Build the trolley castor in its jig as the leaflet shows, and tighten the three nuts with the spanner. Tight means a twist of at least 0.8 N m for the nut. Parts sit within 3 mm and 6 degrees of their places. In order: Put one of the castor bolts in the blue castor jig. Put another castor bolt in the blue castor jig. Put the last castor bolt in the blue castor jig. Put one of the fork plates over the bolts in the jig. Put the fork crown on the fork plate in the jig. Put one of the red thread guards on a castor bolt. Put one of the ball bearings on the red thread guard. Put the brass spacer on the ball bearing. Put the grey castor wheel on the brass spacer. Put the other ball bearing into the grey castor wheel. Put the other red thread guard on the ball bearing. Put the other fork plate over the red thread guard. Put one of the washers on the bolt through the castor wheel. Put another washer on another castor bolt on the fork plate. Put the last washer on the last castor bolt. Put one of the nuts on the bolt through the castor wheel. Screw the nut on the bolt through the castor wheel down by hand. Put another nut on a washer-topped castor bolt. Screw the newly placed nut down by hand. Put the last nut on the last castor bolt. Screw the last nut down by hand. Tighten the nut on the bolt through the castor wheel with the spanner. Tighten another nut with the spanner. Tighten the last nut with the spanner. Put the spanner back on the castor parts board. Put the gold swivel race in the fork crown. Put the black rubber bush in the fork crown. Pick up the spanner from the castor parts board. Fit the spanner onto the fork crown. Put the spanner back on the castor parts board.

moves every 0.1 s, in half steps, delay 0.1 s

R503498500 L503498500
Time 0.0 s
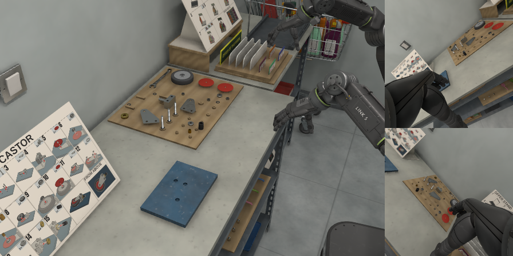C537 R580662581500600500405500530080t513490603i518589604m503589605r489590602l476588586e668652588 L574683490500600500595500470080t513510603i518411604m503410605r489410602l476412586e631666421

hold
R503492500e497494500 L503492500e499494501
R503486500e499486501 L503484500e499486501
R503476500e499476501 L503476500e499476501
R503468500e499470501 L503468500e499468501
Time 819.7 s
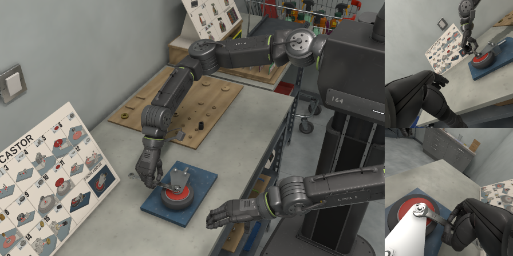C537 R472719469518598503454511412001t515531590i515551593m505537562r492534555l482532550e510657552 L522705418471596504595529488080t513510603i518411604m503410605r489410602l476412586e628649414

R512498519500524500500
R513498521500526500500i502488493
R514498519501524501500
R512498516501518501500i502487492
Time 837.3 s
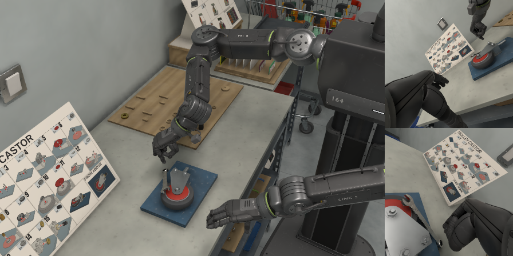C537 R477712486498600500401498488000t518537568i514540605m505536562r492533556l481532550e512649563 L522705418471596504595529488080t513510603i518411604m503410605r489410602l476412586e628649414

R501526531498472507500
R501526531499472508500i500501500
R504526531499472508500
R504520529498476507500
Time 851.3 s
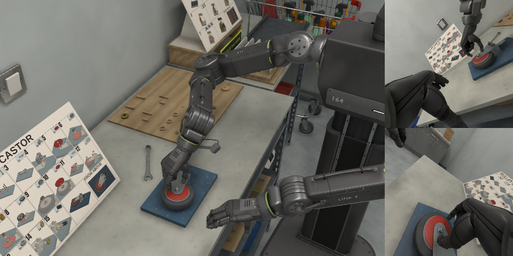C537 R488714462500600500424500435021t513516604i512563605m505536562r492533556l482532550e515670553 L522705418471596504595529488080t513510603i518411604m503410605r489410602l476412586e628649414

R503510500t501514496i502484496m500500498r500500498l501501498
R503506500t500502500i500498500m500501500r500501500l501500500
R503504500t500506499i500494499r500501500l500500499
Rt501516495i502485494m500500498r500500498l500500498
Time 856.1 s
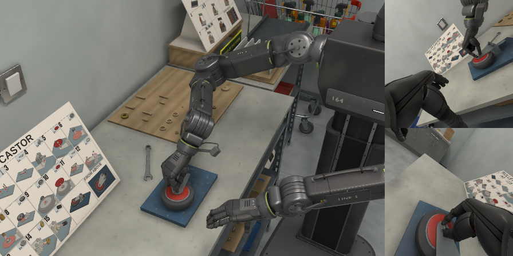C537 R488717462500600500424500435000t506529605i519544606m505538558r492534553l482534547e515671553 L522705418471596504595529488080t513510603i518411604m503410605r489410602l476412586e628649414

Rt513516494
hold
hold
hold
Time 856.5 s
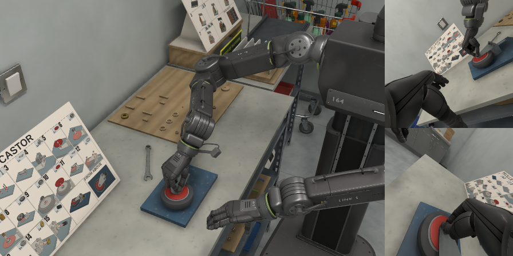C537 R488717461500600500424500434000t519539601i514542604m505538559r492534553l482534547e515671553 L522705418471596504595529488080t513510603i518411604m503410605r489410602l476412586e628649414

Rt496489503i499507502l500500501
Rt496486503i499510502
Rt496486502i499509501
R501500504t495492501i502506500
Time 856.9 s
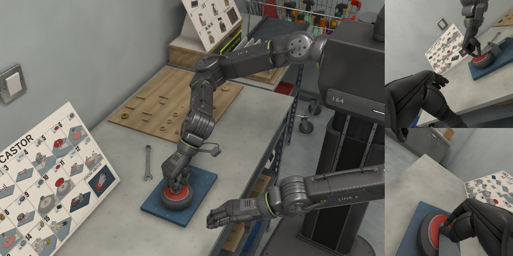C537 R488717462500600500424500435002t517528604i514549606m505538559r492534553l482534548e515671553 L522705418471596504595529488080t513510603i518411604m503410605r489410602l476412586e628649414

Rt490498500i507501500
Rt488504500i511496500
Rt489507500i509494500
Rt497508500i503493499
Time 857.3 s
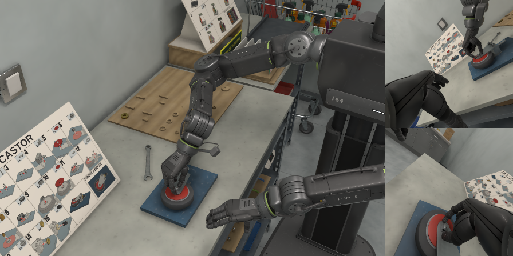C537 R488717462500600500424500435005t505526604i523550606m505538559r492534553l482534548e515671553 L522705418471596504595529488080t513510603i518411604m503410605r489410602l476412586e628649414

Rt506511499i496489497
Rt512513497i492485495
Rt514509498i494490496
Ri495491496
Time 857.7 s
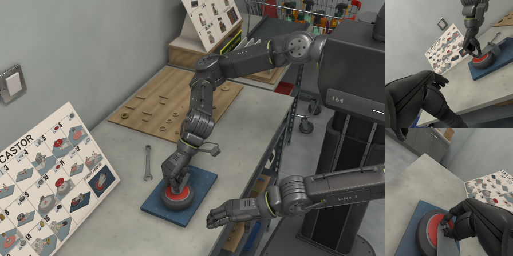C537 R488717462500600500424500435000t505532604i521543605m505538559r492534553l482534548e515671553 L522705418471596504595529488080t513510603i518411604m503410605r489410602l476412586e628649414

Ri497491496
Rt511510498
Rt505507498
Ri498496498
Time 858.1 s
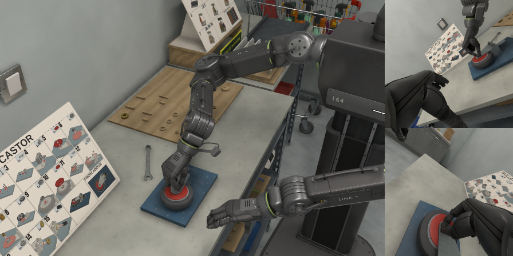C537 R488717462500600500424500435000t516533605i519538603m505538559r492534553l482534548e515671553 L522705418471596504595529488080t513510603i518411604m503410605r489410602l476412586e628649414

Ri498495497
Rt502507497i498496498
hold
Rt500511495i498495497
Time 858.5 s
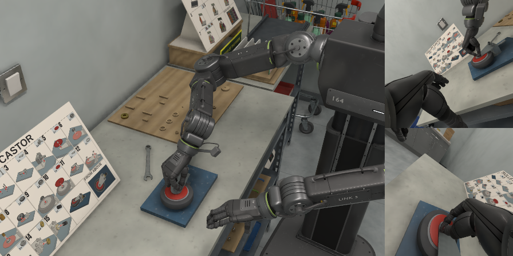C537 R488717462500600500424500435000t517532605i518537603m505538559r492534553l482534548e515671553 L522705418471596504595529488080t513510603i518411604m503410605r489410602l476412586e628649414

Rt496505498i501500500
Rt490497500i504508502
Rt489494500i505511503
Rt492493500i503510502
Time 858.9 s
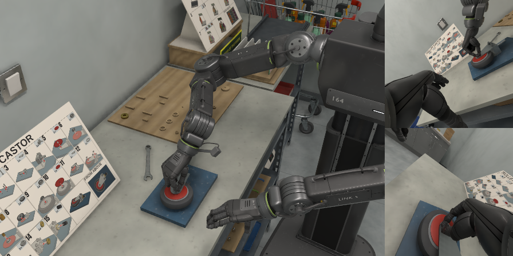C537 R488717462500600500424500435000t511532604i520543604m505538559r492534553l482534548e515671553 L522705418471596504595529488080t513510603i518411604m503410605r489410602l476412586e628649414

Rt499494500i498507501
Rt504496500i495504500
Rt506497500i494503500
Rt499501500i501500500
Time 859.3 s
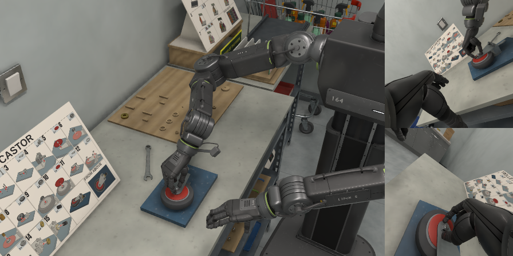C537 R488717462500600500424500435008t509525604i518552606m505538559r492534553l482534548e515671553 L522705418471596504595529488080t513510603i518411604m503410605r489410602l476412586e628649414

Rt501500500i497502500m500499503r500500502l500499501
Rt503500500i496502500l500500501
Rt503500500m500499503l500500501
R503486500t502498500i497503499r500500501l501500501
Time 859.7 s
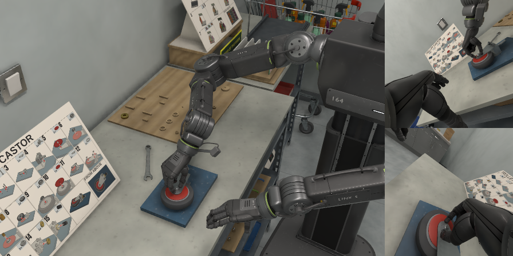C537 R488717462500600500424500435008t512524604i515554606m505537561r492534555l482534549e515671553 L522705418471596504595529488080t513510603i518411604m503410605r489410602l476412586e628649414

R501470501500502500500
R490466522500510500500
R476476548500520500500l500499500
R458492580501530501500
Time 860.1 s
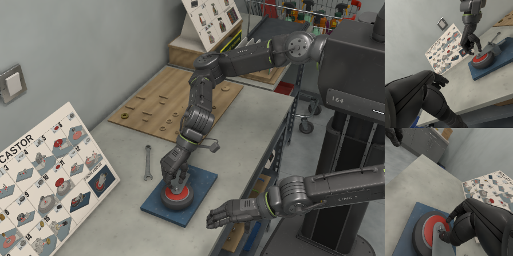C537 R487713464500600500422500437011t513523604i513556605m506537562r492534555l482533550e515669554 L522705418471596504595529488080t513510603i518411604m503410605r489410602l476412586e628649414

R445504601501536501500
R439512615501542501500
R434516622500544500500
R433518621501544499500
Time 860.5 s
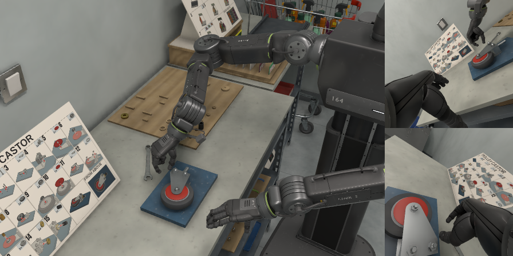C537 R476714481500600500410500456011t513523604i513556605m506537562r492534555l482533550e515658564 L522705418471596504595529488080t513510603i518411604m503410605r489410602l476412586e628649414

R433522618503544500500
R443530601503540500500
R457544581501536501500
R474550555501526501500
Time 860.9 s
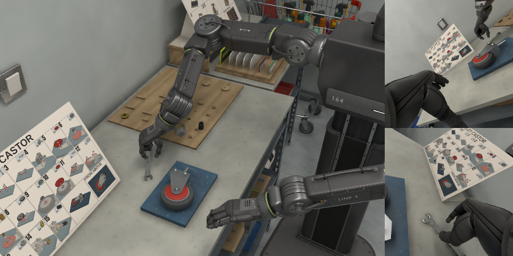C537 R465719501501600500402501481011t513523604i513556605m506537562r492534555l482533550e515644569 L522705418471596504595529488080t513510603i518411604m503410605r489410602l476412586e628649414

R490550531
R499534514
R502518506
hold
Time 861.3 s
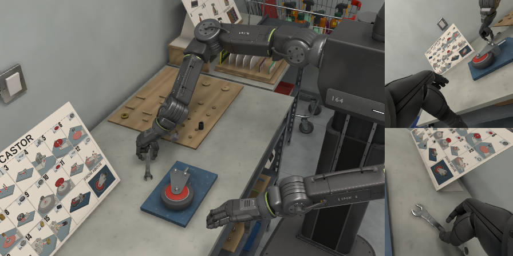C537 R462727506500600501401500489011t513523604i513556605m506537562r492534555l482533550e515647569 L522705418471596504595529488080t513510603i518411604m503410605r489410602l476412586e628649414

hold
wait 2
Rt500495501i500506502
Rt500484502i500518502
Rt500474500i500526500
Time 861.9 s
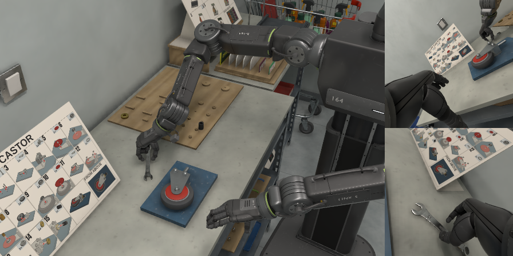C537 R462728506500600501401500489013t513522605i513558606m506537562r492534555l482533550e515648569 L522705418471596504595529488080t513510603i518411604m503410605r489410602l476412586e628649414

Rt500473498i500524497
Ri500515497
hold
hold
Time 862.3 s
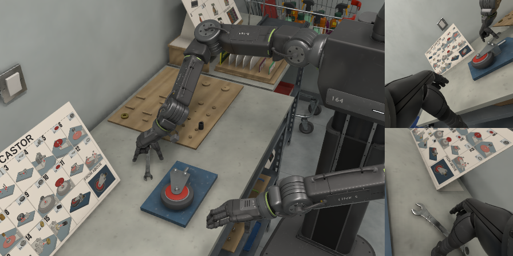C537 R462728506500600501401500489056t512492604i512586605m505537562r492534555l482533550e515648569 L522705418471596504595529488080t513510603i518411604m503410605r489410602l476412586e628649414

hold
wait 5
R503500500t500506501i500493502
R503502500t500509499i500488496
R501504499t500512494i500485490
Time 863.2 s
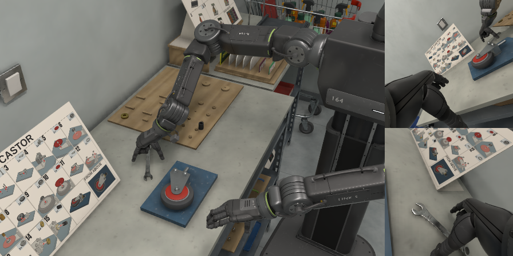C537 R462728506500600501401500489054t513493604i512585605m505537562r492534555l482533550e515648569 L522705418471596504595529488080t513510603i518411604m503410605r489410602l476412586e628649414

R500504500t500513488i500488487
R500504500499502501500t500511488i501490491
R501504501t501511492i501490496
R503504500t501510497i501490499
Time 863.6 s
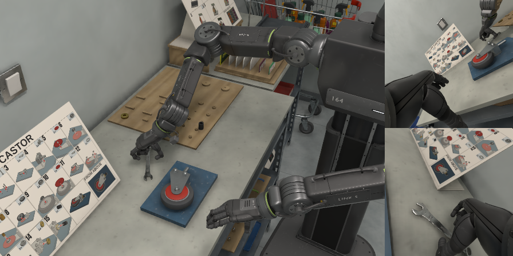C537 R461729506500600501401500490029t513510592i513567592m505537562r492534555l482533550e515650569 L522705418471596504595529488080t513510603i518411604m503410605r489410602l476412586e628649414

R503504500t501506499i501495500
R503504500501502501500i500496500
R503506500i500498500
R503512500t500501500
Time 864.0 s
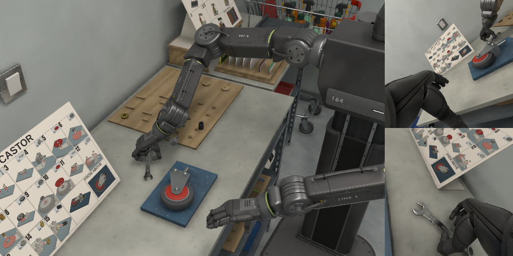C537 R461730506499600501400499491018t514517591i514559591m505537562r492534555l482533550e515651569 L522705418471596504595529488080t513510603i518411604m503410605r489410602l476412586e628649414

R503518500t500503500
R501520501t500501499i501498499
R503518503t500505498i501494498m500500498r500500498l500501499
R504512502t500501500i500499500m499500500r500500501l500501500
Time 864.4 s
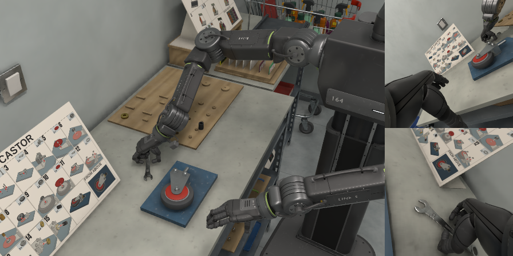C537 R461734506499600501400499491015t514519590i515557591m505537562r492534555l482533550e516655568 L522705418471596504595529488080t513510603i518411604m503410605r489410602l476412586e628649414

Rt500504500i500498500m500500499r500500499
Rt500500501i499504501m500500501r500500501l500500501
hold
hold
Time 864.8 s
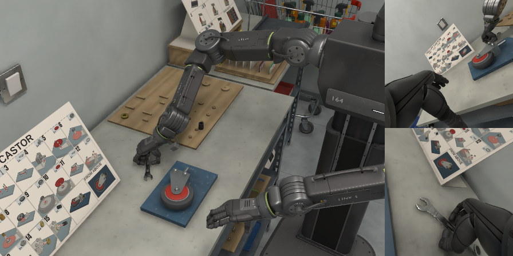C537 R461735506499600501400499491012t514522590i514556591m505537562r492534555l482533550e516656568 L522705418471596504595529488080t513510603i518411604m503410605r489410602l476412586e628649414

Rt500499500
R501500501
hold
hold
Ri500500501
hold
hold
hold
R503500500
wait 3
R504502502
hold
Ri499501501
hold
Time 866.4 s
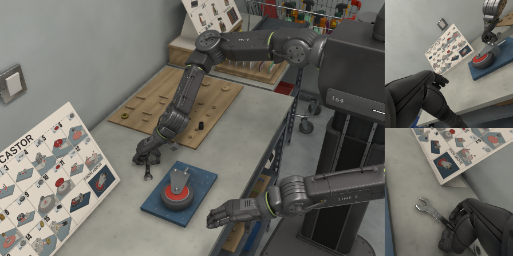C537 R461735506499600501400499491013t514521590i514558591m505537562r492534555l482533550e516657568 L522705418471596504595529488080t513510603i518411604m503410605r489410602l476412586e628649414

hold
Rt500505500i500496501
hold
Ri501495500
Ri501495500
hold
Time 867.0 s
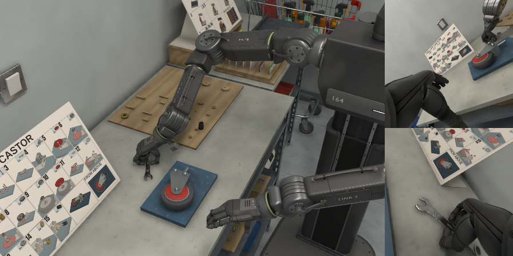C537 R461735506499600501400499491007t514525590i515554591m505537562r492534555l482533550e516657568 L522705418471596504595529488080t513510603i518411604m503410605r489410602l476412586e628649414

Rt500501501i500496501
R503500500t501502501i500501501
Rt501499500i499500500
Rt501501499i500498499m500500499r500500499l501500499
R503502500t501503498i501495498m500500497r500500497l501500498
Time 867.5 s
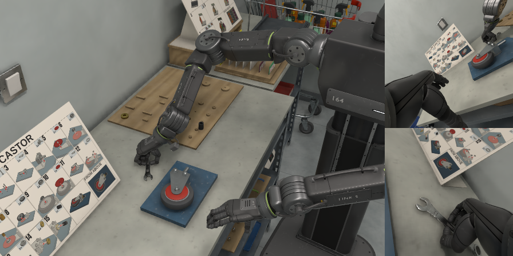C537 R461735506499600501400499491004t514526590i515551591m505537562r492534555l482533550e516657568 L522705418471596504595529488080t513510603i518411604m503410605r489410602l476412586e628649414

hold
Rt501505498i501495498m500500497l500500498
Rm500500497r500500498l500500498
Rt500505499r500500498
Rm500500497r500500498l500500498
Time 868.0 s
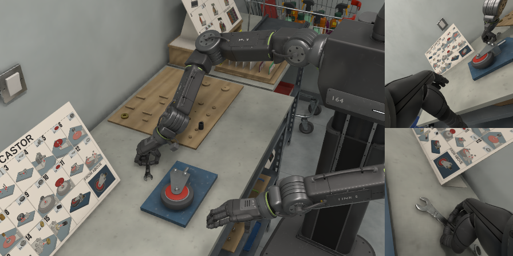C537 R461735506499600501400499491003t515528589i516549590m505537557r492533552l482533547e516657568 L522705418471596504595529488080t513510603i518411604m503410605r489410602l476412586e628649414

hold
R503496500m500500498r500500498l500501498
R503488500m500500498r500500498
R504476502500496500500
R504464502500490500500t500503499i500496499m500501499r500501499l500501499
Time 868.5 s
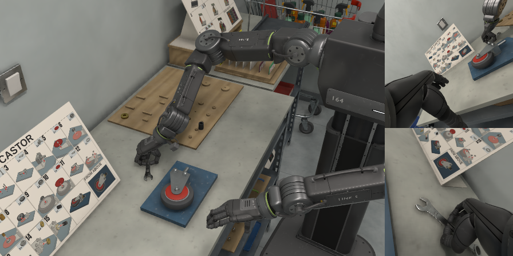C537 R461735506499600501400499491002t514528590i516549591m505537554r492533549l482534545e516656568 L522705418471596504595529488080t513510603i518411604m503410605r489410602l476412586e628649414

R504454502499480499500
R503448500500472497500t501506497i501495499
R503446500502464496500
R501446501502460496500t501507497i501495498r500501499l500500499
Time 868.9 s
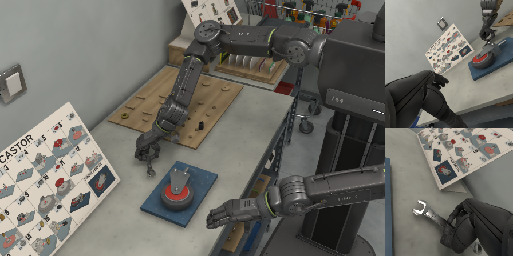C537 R462728506500600501402500481002t514527591i516548591m505538553r492534548l482535544e515647569 L522705418471596504595529488080t513510603i518411604m503410605r489410602l476412586e628649414

R503448500502458496500
R504450499502458496500
R507452493500460497500e504450499
R511454485500460497500e503456495
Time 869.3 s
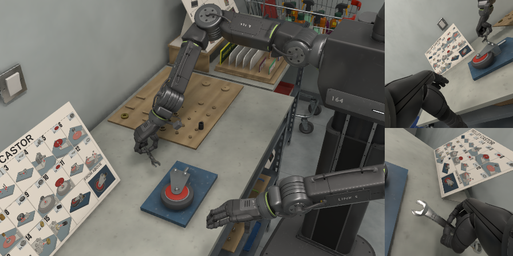C537 R462720506502600503410503457002t514527591i516547591m505538553r492535547l482535543e515633569 L522705418471596504595529488080t513510603i518411604m503410605r489410602l476412586e628649414

R517464477502460496500e499472490
R522474467502458496500m500500499r499501499e496490490
R525486462500458494500
R527496461499460496500
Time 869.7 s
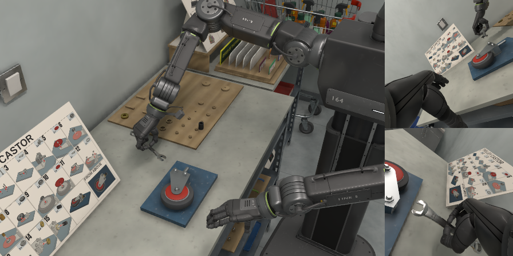C537 R464713502503600504423505436002t514527591i516547591m505538553r492535547l482535543e515627567 L522705418471596504595529488080t513510603i518411604m503410605r489410602l476412586e628649414

R523504466500466497500
R519510476500476497500
R514510485
R510506494500494500500
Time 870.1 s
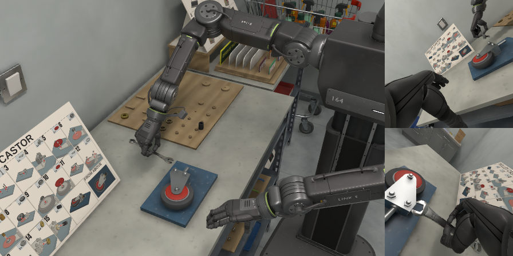C537 R467714496504600505438507422002t514527591i516547591m505538553r491536547l481535543e514632568 L522705418471596504595529488080t513510603i518411604m503410605r489410602l476412586e628649414

R506500498
hold
hold
hold
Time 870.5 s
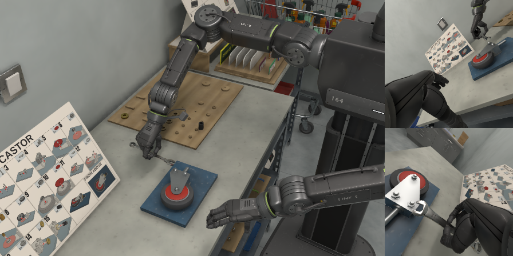C537 R468715494504600506441507420002t514527591i516547591m505538553r491536547l481535543e514635568 L522705418471596504595529488080t513510603i518411604m503410605r489410602l476412586e628649414

hold
Rt501508496i500496499
hold
hold
R501500499507502493500
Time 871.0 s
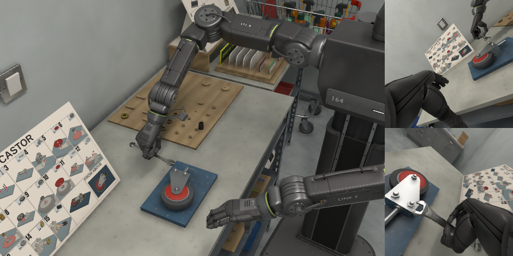C537 R468715494504600506440507420002t514528591i515547591m505538553r491536547l481535543e514635568 L522705418471596504595529488080t513510603i518411604m503410605r489410602l476412586e628649414

R500502497516504485500
R497504497523504477500
R499506496524504476500
R502506490524504476500
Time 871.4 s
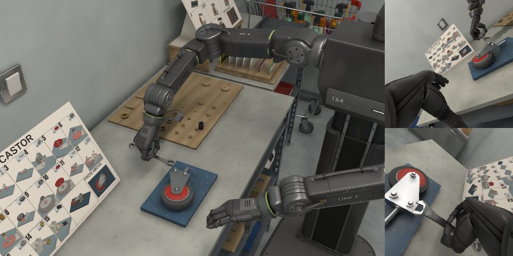C537 R467716495514598515440520423002t514528591i515548592m505538552r491536547l481535543e515651568 L522705418471596504595529488080t513510603i518411604m503410605r489410602l476412586e628649414

R504506486524502479500t502506496
R504502489518502487500
R503498495510500494500
Rt501507496
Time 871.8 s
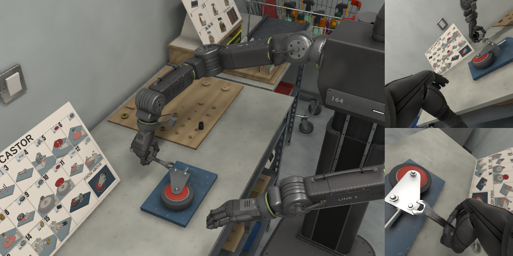C537 R467717493525593526442536427002t514527591i515548592m505538552r491536547l481535543e514664559 L522705418471596504595529488080t513510603i518411604m503410605r489410602l476412586e628649414

hold
Rt501508496
hold
hold
hold
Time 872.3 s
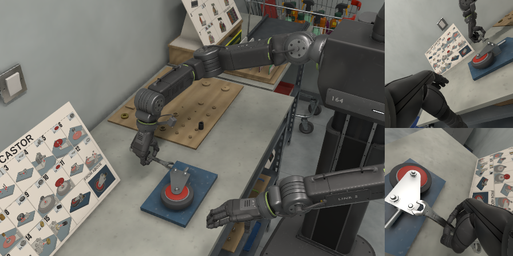C537 R467717493526593527442537427002t514528591i515548592m505538552r491536547l481535543e514664558 L522705418471596504595529488080t513510603i518411604m503410605r489410602l476412586e628649414

hold
R504502504494502508500
R504506504489502515500e505480530
R504510504489502512500
R504510504
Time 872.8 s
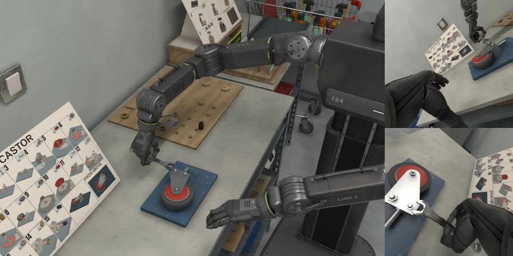C537 R467718493522594525440533427002t514528591i515548592m505538552r491536547l481535543e515663560 L522705418471596504595529488080t513510603i518411604m503410605r489410602l476412586e628649414

R503508503
R503508500499500501500
hold
R504502502
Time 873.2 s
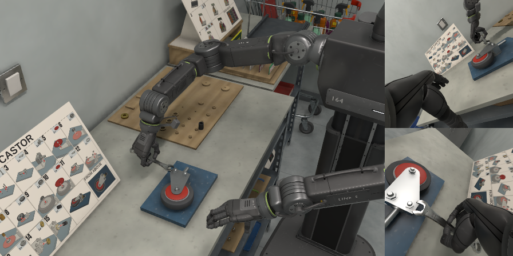C537 R467720493520595522439530426002t514528591i515548592m505538552r491536547l481535543e515662562 L522705418471596504595529488080t513510603i518411604m503410605r489410602l476412586e628649414

hold
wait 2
R503498500
R507498499
R510496496
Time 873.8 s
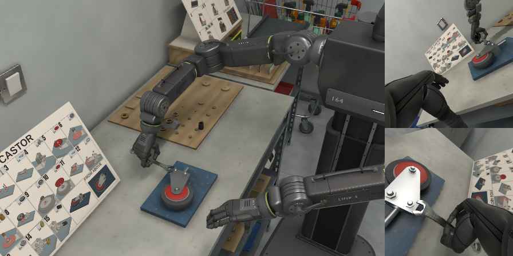C537 R467720493520596522439529426002t514528591i515548592m505538552r491536547l481535543e515662562 L522705418471596504595529488080t513510603i518411604m503410605r489410602l476412586e628649414

R513496497
R513496497
R514498498
R514498498
